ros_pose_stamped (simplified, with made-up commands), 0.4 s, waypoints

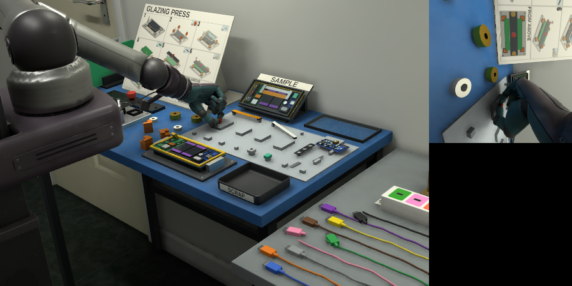R 570 184 10, 32 -58 -75, 86 50 -2, 1, tips 18 34 106, 18 57 108, 7 43 69, -10 40 61, -21 39 55. Base. Camera -308 -952 617, 54 73 -42, 78 -63 -8
pose: {position: {x: 0.5703, y: 0.1836, z: 0.0103}, orientation: {x: 0.463, y: 0.812, z: -0.185, w: 0.303}}
gripper: {position: 0.0008}
thumb: {thumb_x: 0.0177, thumb_y: 0.0344, thumb_z: 0.1058}
index: {index_x: 0.0184, index_y: 0.0570, index_z: 0.1081}
middle: {middle_x: 0.0065, middle_y: 0.0434, middle_z: 0.0694}
ring: {ring_x: -0.0097, ring_y: 0.0399, ring_z: 0.0614}
little: {little_x: -0.0206, little_y: 0.0390, little_z: 0.0554}
base: {forward: 0.0000, left: 0.0000, turn_left: 0.000}

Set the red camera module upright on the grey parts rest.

pose: {position: {x: 0.5702, y: 0.1832, z: 0.0127}, orientation: {x: 0.472, y: 0.837, z: -0.149, w: 0.235}}
gripper: {position: 0.0000}
thumb: {thumb_x: 0.0177, thumb_y: 0.0394, thumb_z: 0.1040}
index: {index_x: 0.0194, index_y: 0.0520, index_z: 0.1052}
middle: {middle_x: 0.0066, middle_y: 0.0434, middle_z: 0.0648}
ring: {ring_x: -0.0097, ring_y: 0.0404, ring_z: 0.0582}
little: {little_x: -0.0207, little_y: 0.0395, little_z: 0.0533}
base: {forward: -0.0001, left: 0.0002, turn_left: 0.000}
